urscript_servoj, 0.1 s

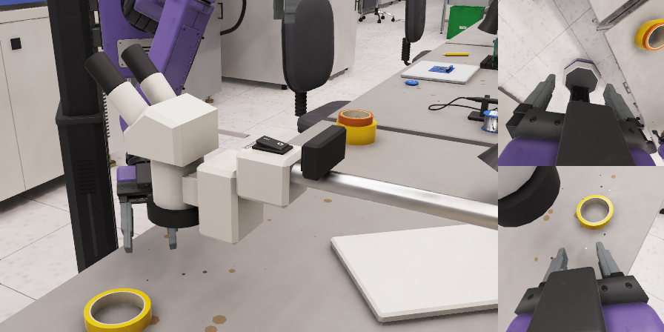R joints 150 50 -83 127 -27 54 20, 8 -685 54, -7 -73 -68, -99 10 -1, 57. L joints 158 5 31 101 4 -75 56, 461 85 288, 0 0 -100, 0 -100 0, 94. Torso joints 684. Camera -23 -1446 482, 22 90 -38, 97 -24 0
servoj([2.6222, 0.8652, -1.4444, 2.2178, -0.4685, 0.9419, 0.3465]) # right
rq_move(101) # right
servoj([2.7599, 0.0928, 0.5361, 1.7584, 0.0683, -1.3094, 0.9808]) # left
rq_move(0) # left
set_torso([0.684])

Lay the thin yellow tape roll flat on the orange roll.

servoj([2.6094, 0.9792, -1.5804, 2.0363, -0.6470, 0.8967, 0.5441]) # right
servoj([2.7617, 0.0924, 0.5365, 1.7592, 0.0685, -1.3099, 0.9818]) # left
